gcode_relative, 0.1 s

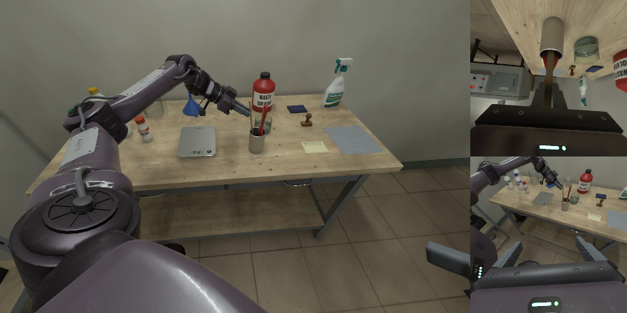R 347 -80 399, 25 76 -60, 95 -30 1, 110. L 629 423 200, 57 -59 -58, 71 70 -1, 15. Camera 117 53 595, 54 45 -71, 64 -77 0

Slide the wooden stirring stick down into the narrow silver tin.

T2 G91 G1 X0.3 Y-0.4 Z-8.8 A0.0 B0.0 C0.0 S0.4
